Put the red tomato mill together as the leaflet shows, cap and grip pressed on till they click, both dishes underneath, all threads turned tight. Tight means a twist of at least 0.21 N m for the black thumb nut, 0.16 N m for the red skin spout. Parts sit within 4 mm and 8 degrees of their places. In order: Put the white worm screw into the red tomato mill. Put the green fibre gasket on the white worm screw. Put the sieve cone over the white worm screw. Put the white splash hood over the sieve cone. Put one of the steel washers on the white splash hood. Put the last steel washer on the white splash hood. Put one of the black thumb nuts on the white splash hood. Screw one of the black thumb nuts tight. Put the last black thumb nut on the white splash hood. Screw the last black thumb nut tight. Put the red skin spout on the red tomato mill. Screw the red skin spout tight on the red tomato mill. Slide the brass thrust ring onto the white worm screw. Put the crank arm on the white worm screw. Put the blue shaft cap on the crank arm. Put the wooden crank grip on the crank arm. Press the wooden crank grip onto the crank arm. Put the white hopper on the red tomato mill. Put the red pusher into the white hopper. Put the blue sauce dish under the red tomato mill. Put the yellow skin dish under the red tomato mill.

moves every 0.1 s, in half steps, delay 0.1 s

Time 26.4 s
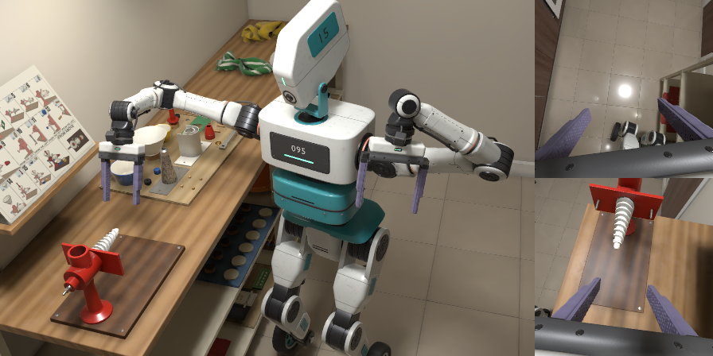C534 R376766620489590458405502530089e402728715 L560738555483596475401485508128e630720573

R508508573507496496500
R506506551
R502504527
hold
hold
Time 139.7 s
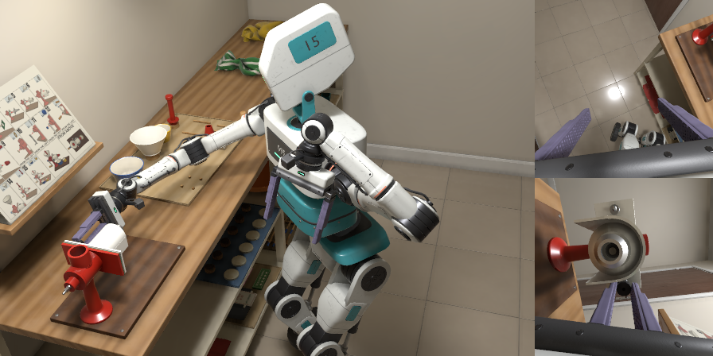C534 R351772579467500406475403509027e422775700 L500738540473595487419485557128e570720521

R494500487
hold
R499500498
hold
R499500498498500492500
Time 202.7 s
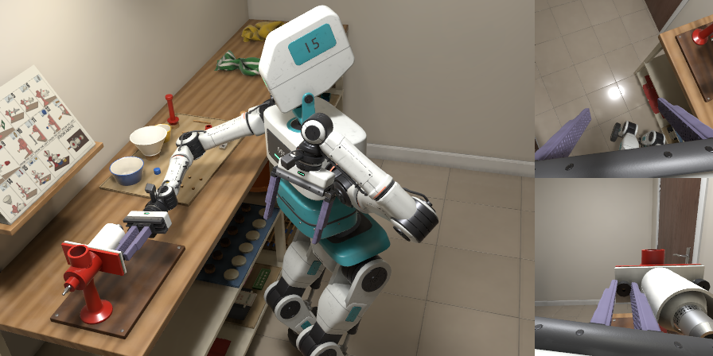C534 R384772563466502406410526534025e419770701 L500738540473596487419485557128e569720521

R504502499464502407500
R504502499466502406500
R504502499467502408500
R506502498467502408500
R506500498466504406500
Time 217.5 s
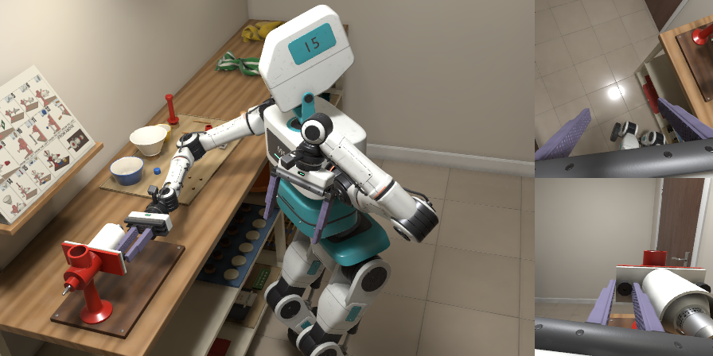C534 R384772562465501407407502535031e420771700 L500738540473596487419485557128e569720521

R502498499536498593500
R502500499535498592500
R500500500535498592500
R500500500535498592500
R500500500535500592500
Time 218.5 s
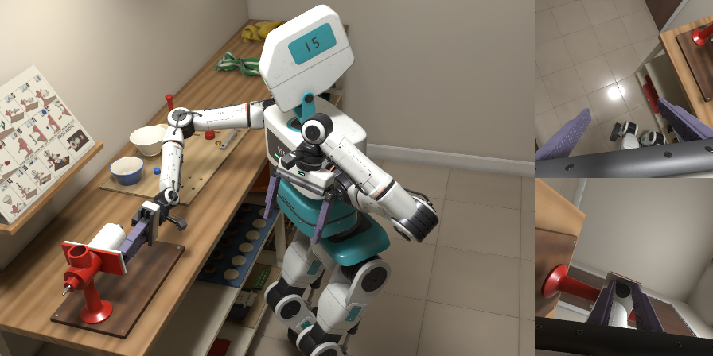C534 R384772562466501406531406488031e415745695 L500738540473595487419485557128e569720521

R500500500534500586500
R500500500521500552500
R500496500506500519500
R500498500501500502500
R500498500500500500468
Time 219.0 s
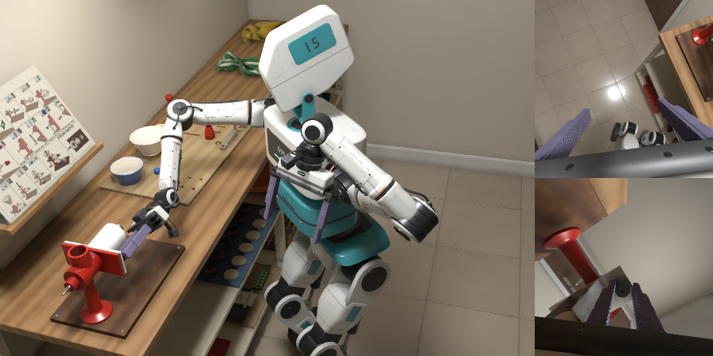C534 R384772562466501406572436473031e416735691 L500738540473596487419485557128e569720521

hold
hold
hold
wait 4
R506496498482500457500
R506496498467500416500
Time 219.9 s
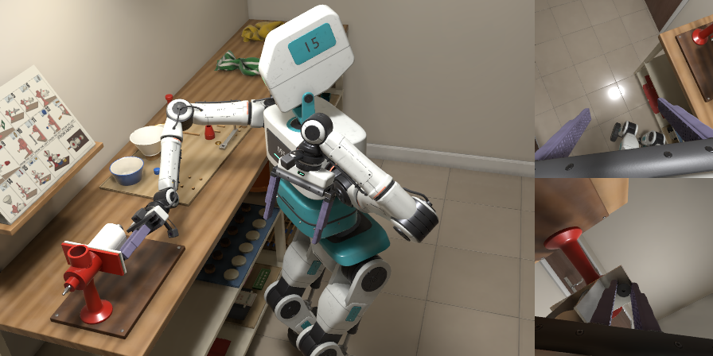C534 R384772563465502406572436472026e416734691 L500738540473596487419485557128e569720521

R504498499463500403500
R504498499462502401500
R504498499462502401500
R504498499462502401500
R504498499460502401500
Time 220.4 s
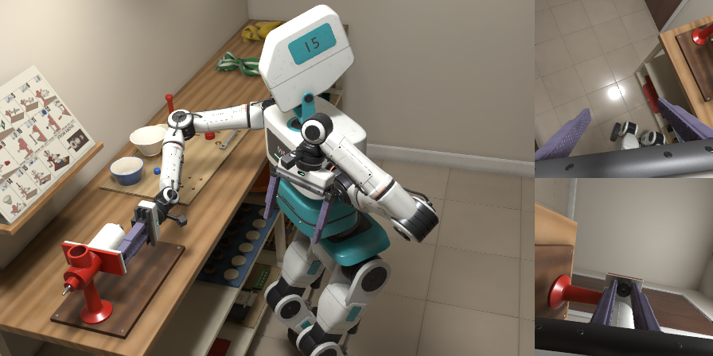C534 R384772562465502406495400500026e415749697 L500738540473596487419485557128e569720521

R504500499460500401500
R502500499463500403500
R502502499463502403500
R502502499463502403500
R504504499463502403500
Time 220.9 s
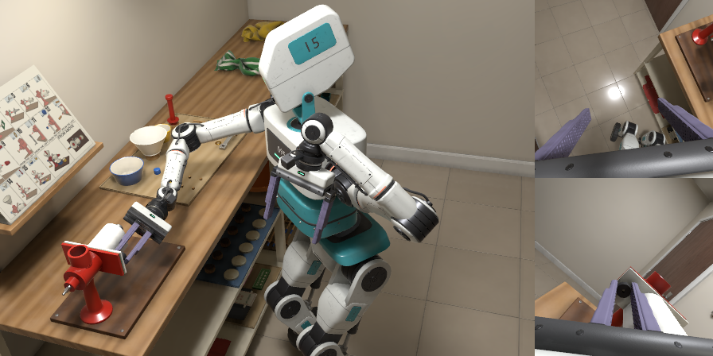C534 R384771562465502406418451530025e417762700 L500738540473596487419485557128e569720521

R504504499463502403500
R504504499463504403500
R506504498463504403500
R506504498463502403500
R508504498462502401500
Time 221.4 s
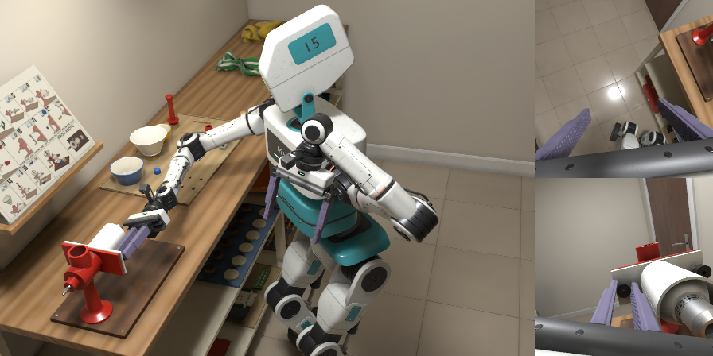C534 R383771562465502406417546532025e420772700 L500738540473596487419485557128e569720521

R508504498462502401500
R510504497465502402500
R510502497465502402500
R510502497463500403500
R510500497465500408500
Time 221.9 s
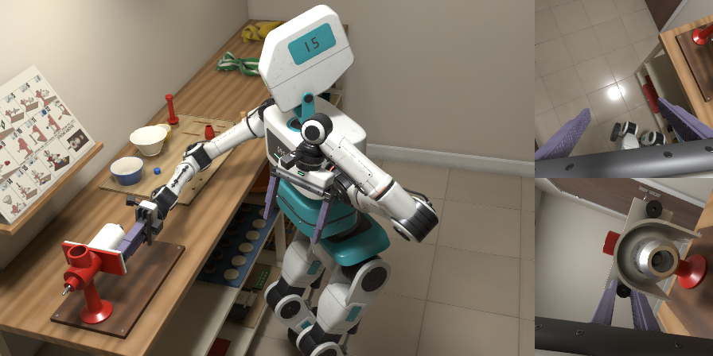C534 R383772563465502406492600505025e425782698 L499738540473596487419485557128e569720521

R510500499478500444500
R510498499491498480500
R510498497499498496500
hold
hold
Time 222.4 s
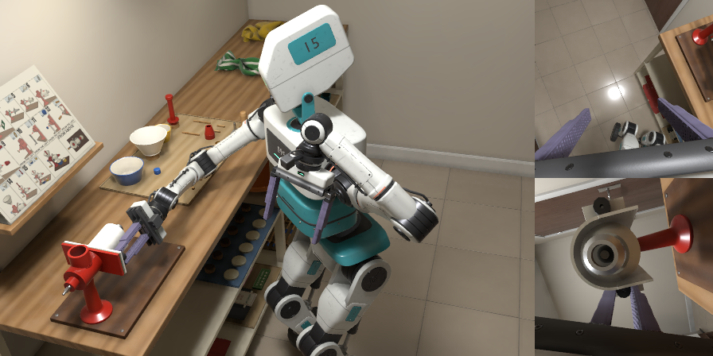C534 R383772563465502406536593488025e428787696 L499738540473596487419485557128e569720521

R510498499501498502510
R510498499501498502506
hold
hold
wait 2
R497502499502500508500
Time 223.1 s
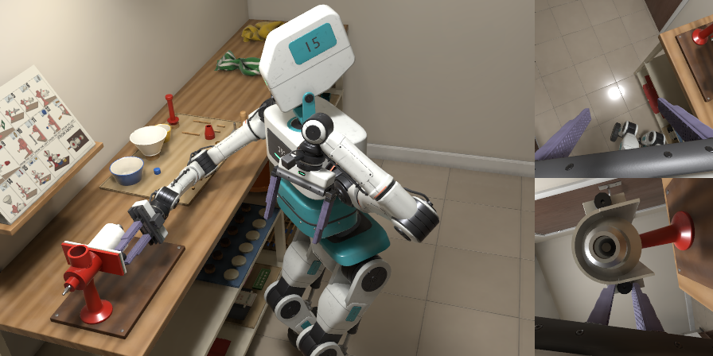C534 R385771562465502406536593488031e428787696 L500738540473595487419485557128e569720521

R500500500515500539500
R500500500528500575500
R500500500535498592500
R500502500536498593500
R500500500536498593500
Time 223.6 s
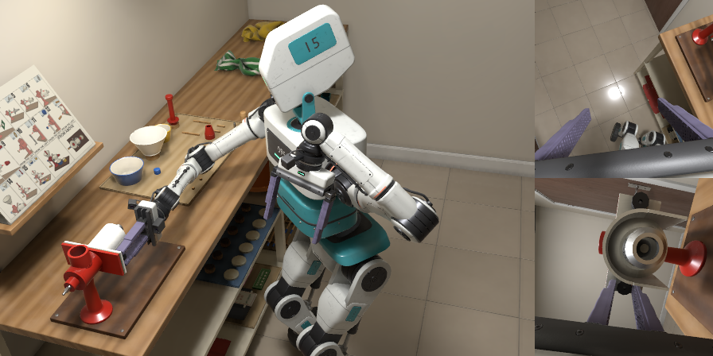C534 R384772562465502406489599506031e425782698 L500738540473595487419485557128e569720521

R500500500535498592500
R500500500535498592500
R500498500533498592500
R500498500533498592500e490476501
R500498500536498593500
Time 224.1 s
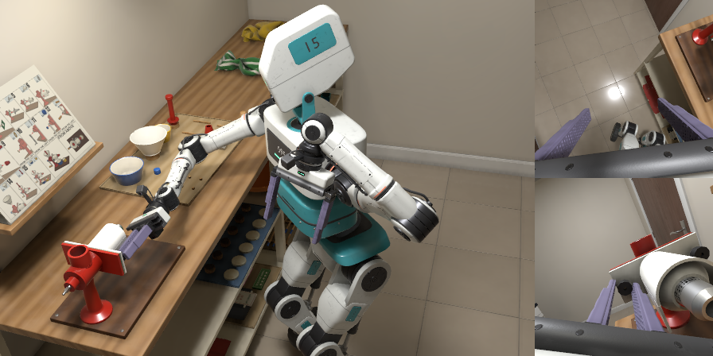C534 R384772562465502406418547532031e421773700 L500738540473595487419485557128e569720521

R500498500536498593500
R502498499533498592500
R502500499533498592500
R502500499535498592500
R500500500535500592500
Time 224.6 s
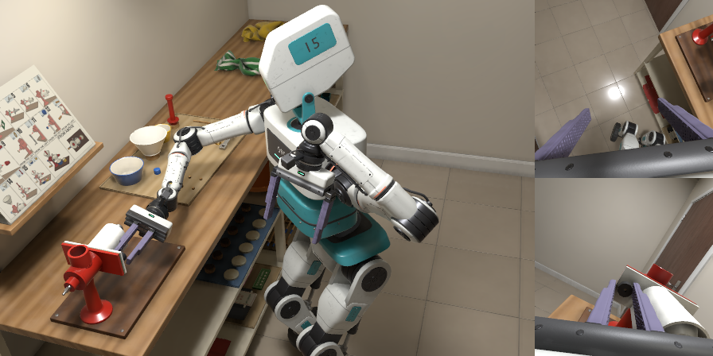C534 R384772562465501406416455531031e418764700 L500738540473596487419485557128e569720521

R502500499535500592500
R500500500535498592500
R499500498535498592500
R500500500535498592500
R500500500535498592500
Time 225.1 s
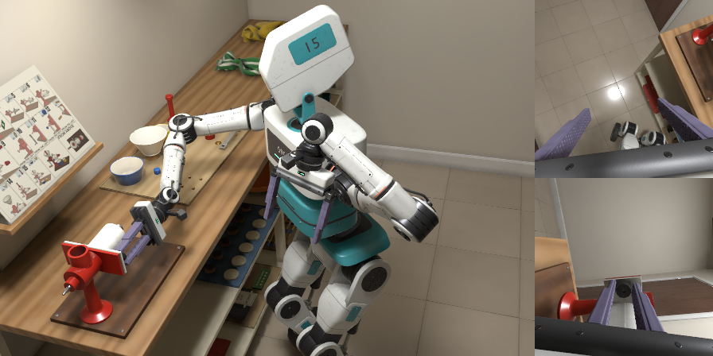C534 R384772562465501406486401505031e415750697 L500738540473595487419485557128e569720521

R500500500535500592500
R500500500534500586500
R500500500521500554500
hold
hold
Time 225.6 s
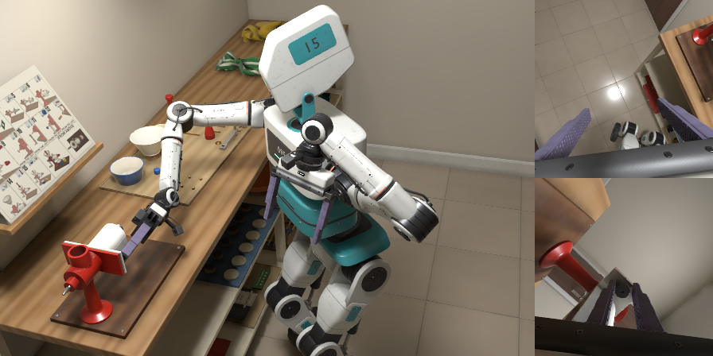C534 R384772562466501406558422478032e416737692 L500738540473596487419485557128e569720521

R499498498499500498469
hold
hold
hold
hold
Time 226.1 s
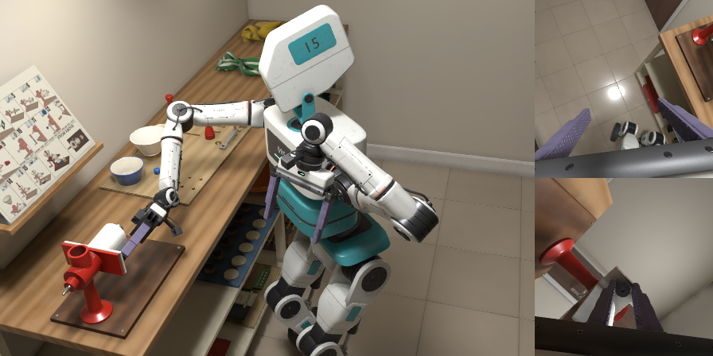C534 R384772562465501406558422477027e416737692 L500738540473596487419485557128e569720521

hold
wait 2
R504496499485500459500
R504496499470500417500
R506498498463500403500
R506498498462502401500
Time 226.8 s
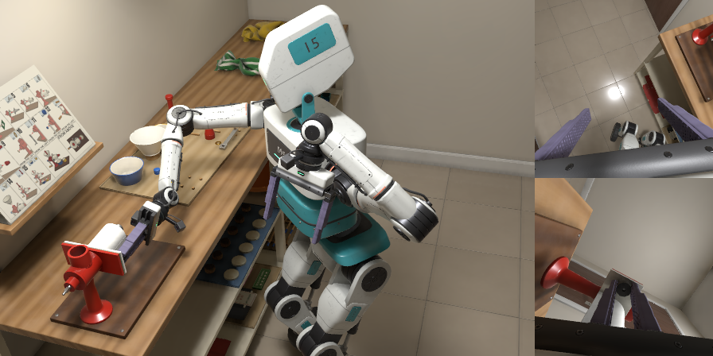C534 R384772562465502406523403490026e415742695 L499738540473596487419485557128e569720521

R506498498462502399500
R506498498461502405500
R504498499474500439500
R502500499490500476500
hold
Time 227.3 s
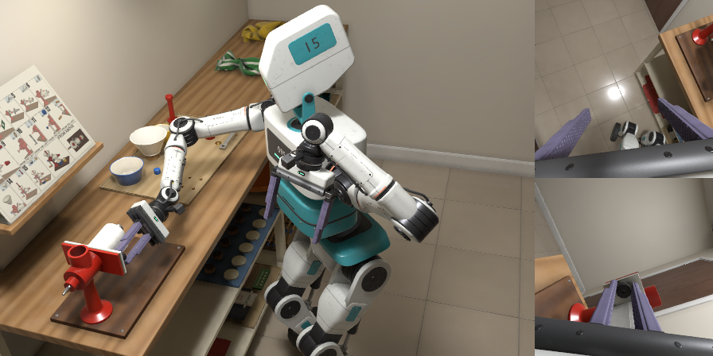C534 R384772562465501406454413516027e416755698 L500738540473595487419485557128e569720521

R500502500
hold
hold
R499504503
R499506503
hold
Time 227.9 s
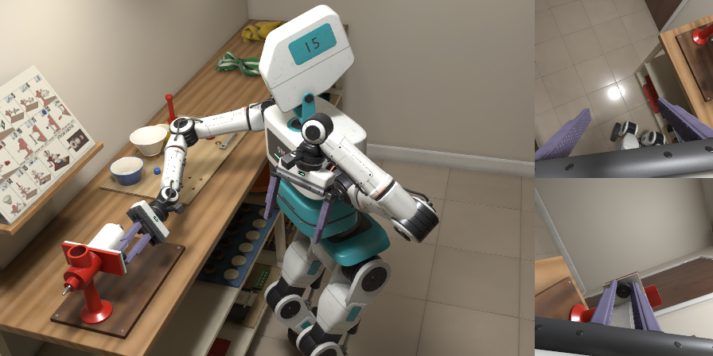C534 R384772562465501406453413516027e416755698 L500738540473595487419485557128e569720521

hold
R499506503484500457500
R499506503471500421500
R501506502479500440500
R502504499492500475500
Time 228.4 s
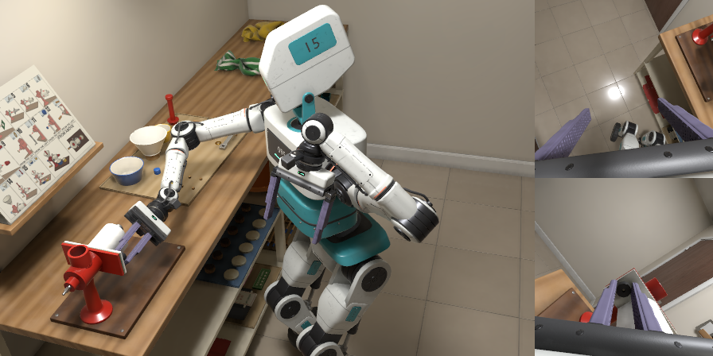C534 R384772562465501406431432525027e417760699 L500738540473595487419485557128e569720521

R504502499498500494500
hold
R502502499499500498500
R502502499493500483500
R502502499488500470500
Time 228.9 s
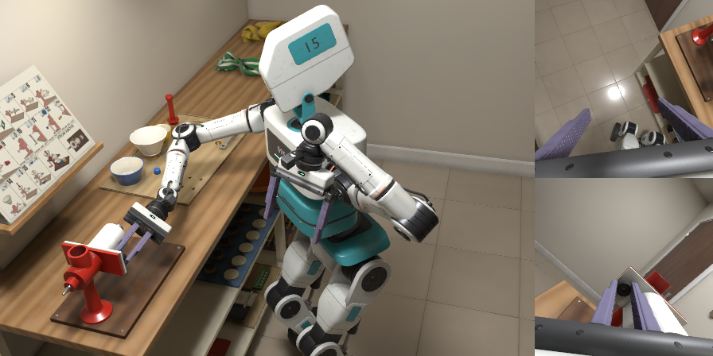C534 R384772562465501406423442528026e417761700 L500738540473595487419485557128e569720521

R502504499493500477500
hold
hold
R502504499499500496510
R502504499499500496506
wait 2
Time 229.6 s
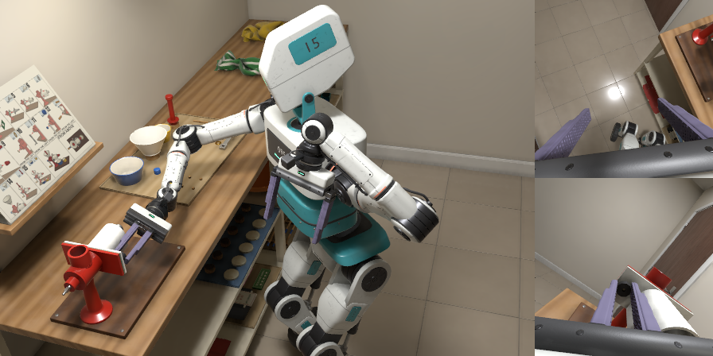C534 R384772562465501406417453531025e417763700 L500738540473595487419485557128e569720521

hold
R500498500
hold
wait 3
R500498500
hold
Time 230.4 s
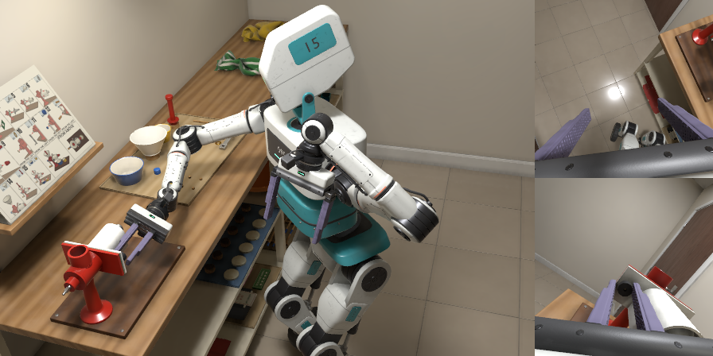C534 R384772562465501406417454531031e418763700 L500738540473595487419485557128e569720521

R500498500
hold
hold
R507500521
R516500545
R524500570
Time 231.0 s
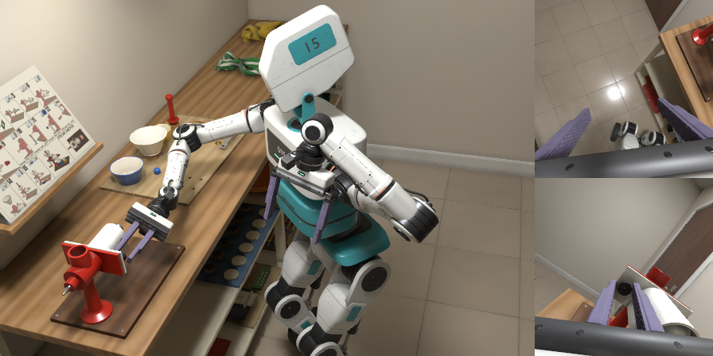C534 R385772565465501407417454531031e417763701 L500738540473596487419485557128e569720521

R531498585500498500521
R536498593
R537498597501498497500
R535500598503496497500
R533504599506494498500
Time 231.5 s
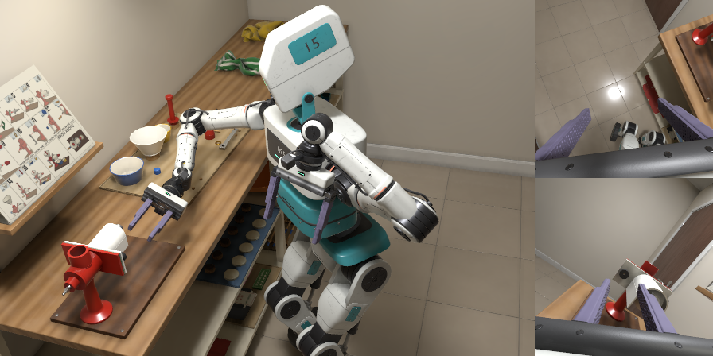C534 R394771590465503406416455530052e421761725 L500738540473596487419485557128e569720521

R534508600507494496500
R534510600509492495500
R532514601511490494500
R528516602514490491500
R528520602518492490500
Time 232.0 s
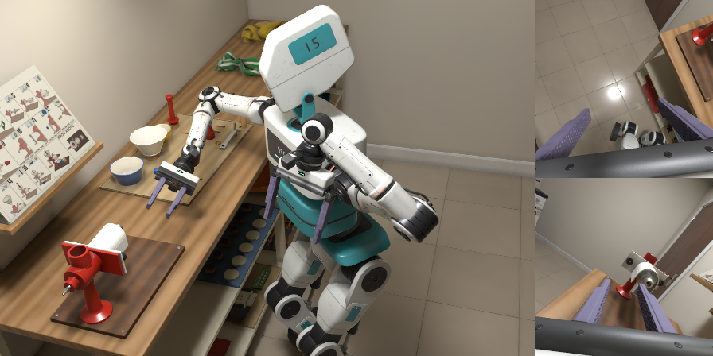C534 R403774618472512405412456520052e436754752 L500738540473596487419485557128e569720521

R528520600520492491500
R524522602520492491500
R521526605522494489500
R521526607524494488500
R521526607526494490500
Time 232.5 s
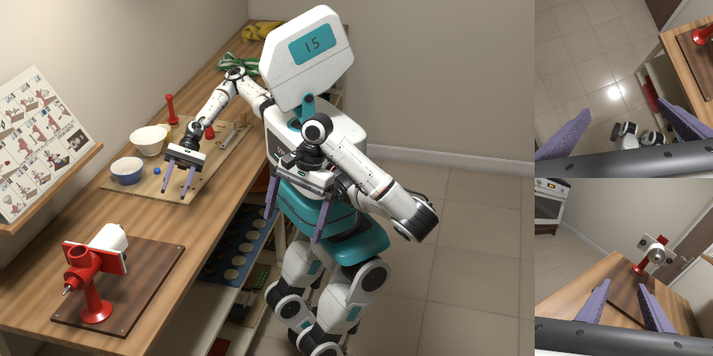C534 R409780646479532407408462507052e460745770 L500738540473596487419485557128e569720521

R519526607526496490500e579490523
R517526608526498490500e578494519
R516526610527498492500
R514524611529498491500
R512522611529498491500
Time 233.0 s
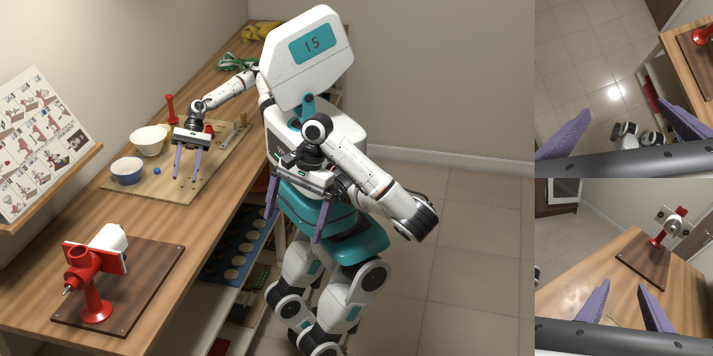C534 R414786675485554417405469497052e482742776 L500738540473595487419485557128e569720521

R513520613530500490500
R513518613531500492500
R513516613531500492500
R511514614531502492500
R512510616531502492500e518486496
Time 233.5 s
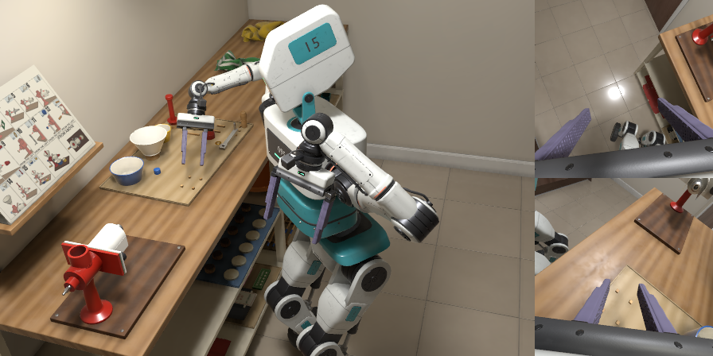C534 R418791706489575435403478490052e494737777 L500738540473595487419485557128e569720521

R512506616531502492500e516488497
R510504617531502492500
R510502617533502492500
R510498617534502494500
R510494618534502494500
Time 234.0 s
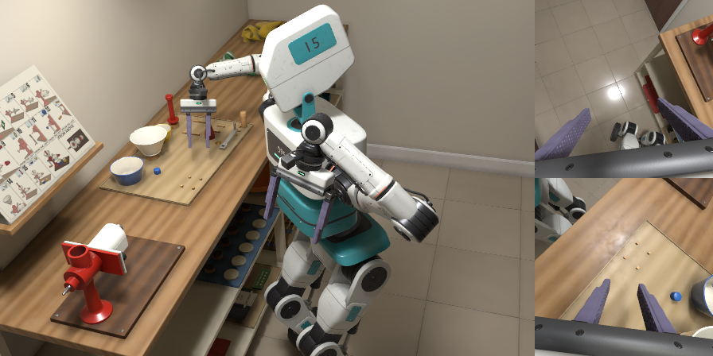C534 R421792737494591459402487487052e499732776 L500738540473595487419485557128e569720521

R510490618534504494500
R510488617534504494500
R510486617534502495500e499484496
R510484617532502494500e497486497
R510486610528502495500e497486497
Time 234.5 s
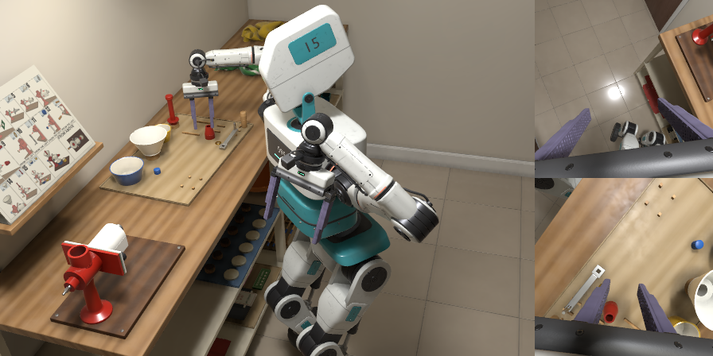C534 R424789768498599489401496486052e500726774 L500738540473595487419485557128e569720521

R508508592518502496500
R508530571
R504544541504500499500
R500544515
R500528500
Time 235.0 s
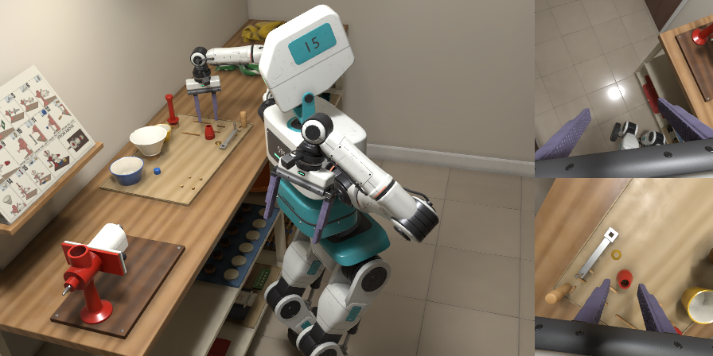C534 R426795787500600499401500487052e499725774 L500738540473595487419485557128e569720521

hold
hold
hold
R496518501
R497538503
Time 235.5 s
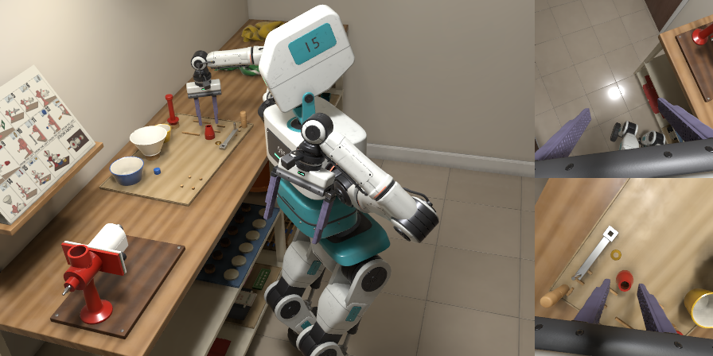C534 R425798787500600500401500487052e500726774 L500738540473595487419485557128e569720521

R497552503
R498554501
R499550498e497514503
R500540500e499512503
R500522500e501508502
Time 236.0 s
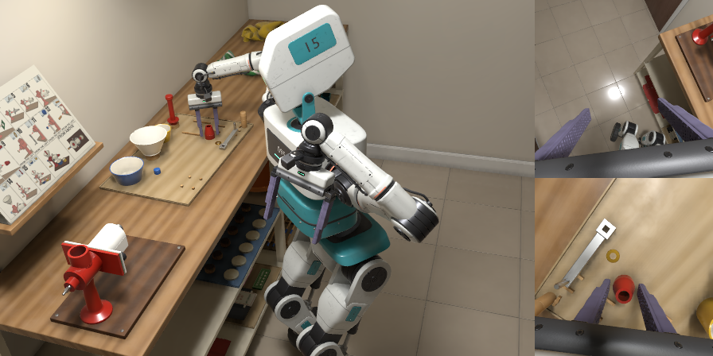C534 R425811787500600500401500487052e498728775 L500738540473596487419485557128e569720521

R500508500
hold
R500500500501500502460
R500498500501500502460
R500498500500500500460
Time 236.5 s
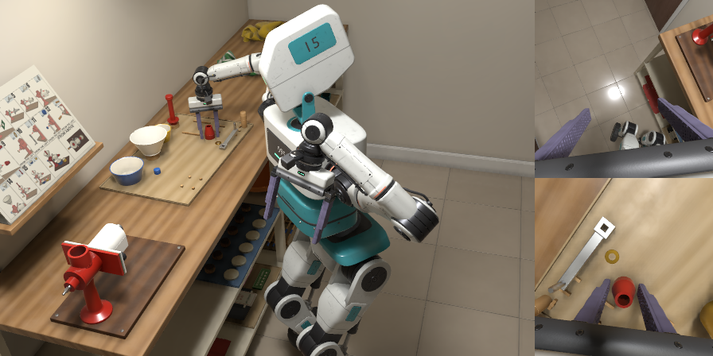C534 R425813787499600500401499487052e498729775 L500738540473595487419485557128e569720521

R500500500
hold
R500500500500500500460
R500500500500500500490
R500500500500500500490
R500500500500500500490
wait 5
R500478500
R498456494
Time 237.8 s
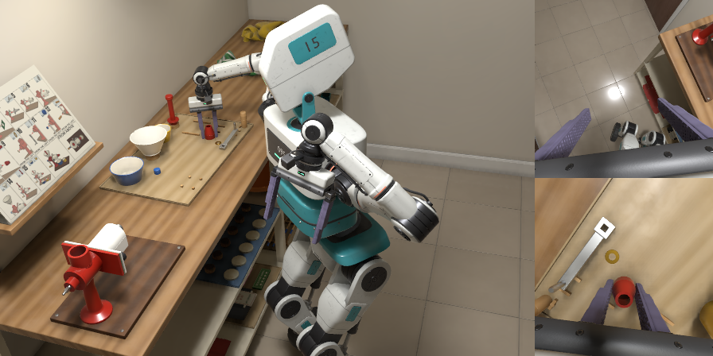C534 R425813787499600500401499487041e498729775 L500738540473595487419485557128e569720521

R488448464498498501500
R474454433494498502500
R465468410484496503500
R463482396477494505500
R462488393473492508500e485522505
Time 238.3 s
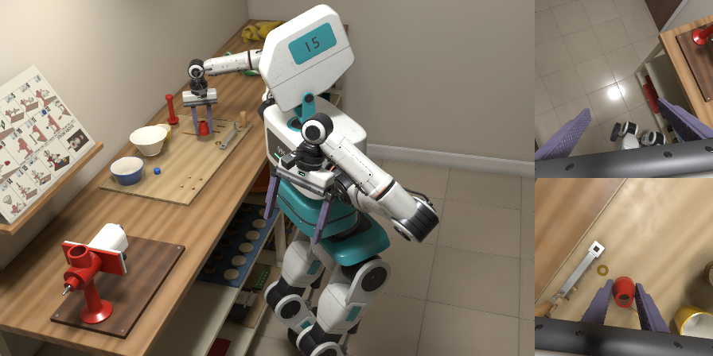C534 R420801775498600495401497485041e496728775 L500738540473595487419485557128e569720521

R462488393471492509500e478526505
R461488391471492509500e474524504
R461490391471494509500
R464490392472494511500
R465490391472492511500
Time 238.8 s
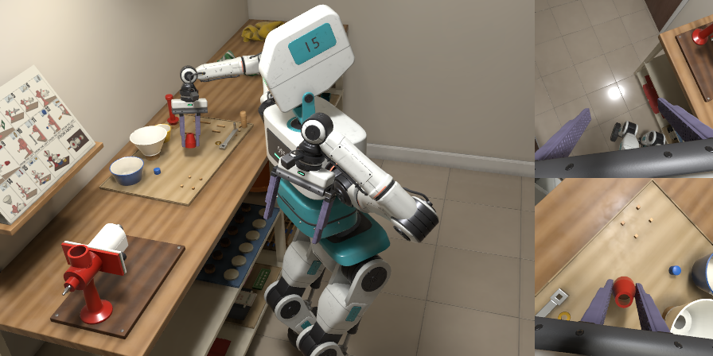C534 R410798745492595469403485481041e490733776 L500738540473595487419485557128e569720521

R465488391470492510500
R466486393470494510500
R466484393470494512500
R467484391472494511500
R468484393472494511500
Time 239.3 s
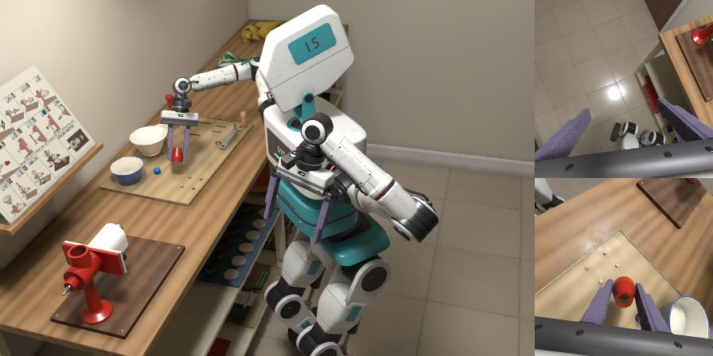C534 R401795715486582444406471480041e481738776 L500738540473595487419485557128e569720521

R470482392471496514500
R472478391471496514500
R472478393473496513500
R474478393473496515500
R477478394471498515500
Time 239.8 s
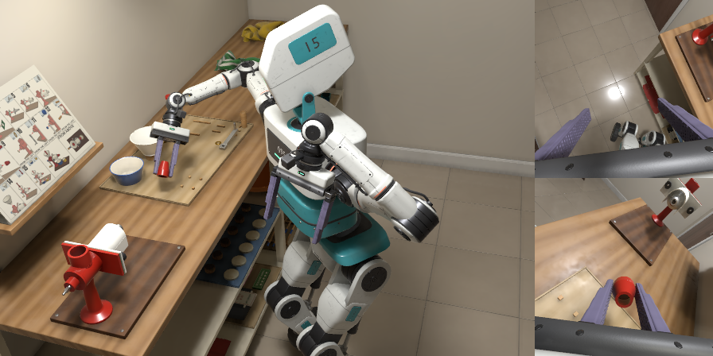C534 R392790685481563424411456486041e470741773 L500738540473595487419485557128e569720521

R477476394471498515500
R479474393473498515500
R481474395473500515500
R481474395474502517500
R483474394474502517500
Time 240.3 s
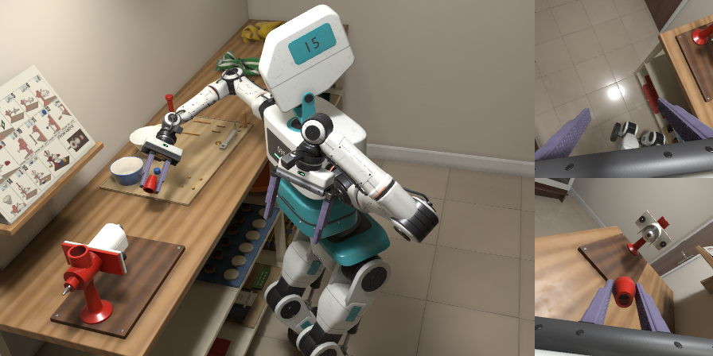C534 R387783655476538411418443497041e456745767 L500738540473595487419485557128e569720521

R486474395476502516500
R488474395476506516500
R488474395476506516500
R488478395478508515500
R485480400480508515500
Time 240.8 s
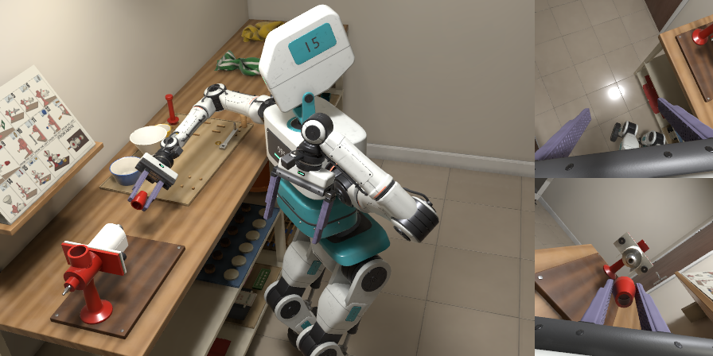C534 R383776626470513405428432514041e440756755 L500738540473595487419485557128e569720521

R481484407487506511500
R478492417493504504500
R481496435
R484500457
R490500476
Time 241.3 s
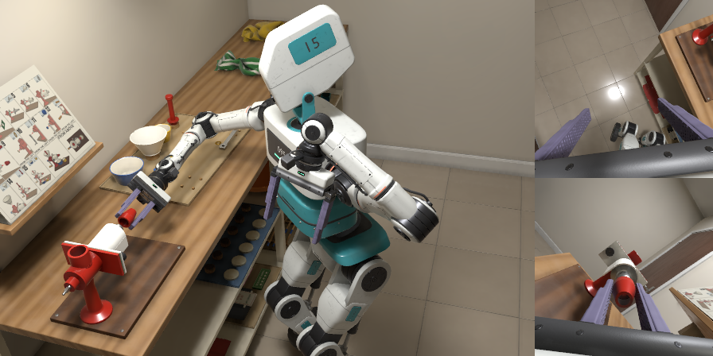C534 R379772602466500406433430524041e429771735 L500738540473596487419485557128e569720521

R494500489
hold
hold
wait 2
R499500498
R498500492
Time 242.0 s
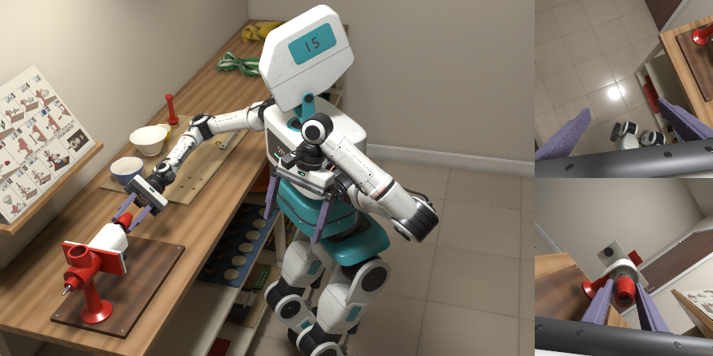C534 R377772598466500406433430524041e427771732 L500738540473595487419485557128e569720521

R496500487
R495500483
R494500481
hold
R499500496
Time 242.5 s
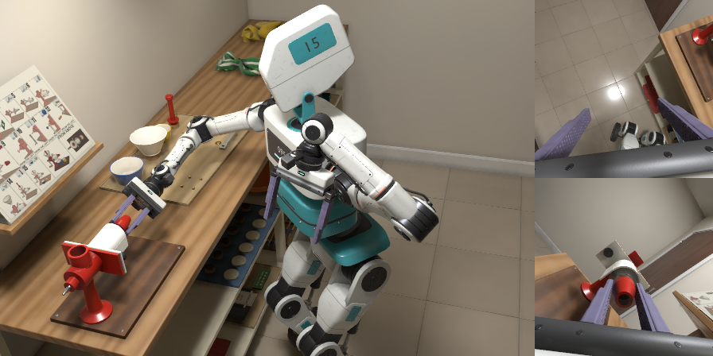C534 R376772595466500406433429524041e426771728 L500738540473595487419485557128e569720521

hold
hold
R500500500486500462500
R500500500471502423500
R500500500467502408500
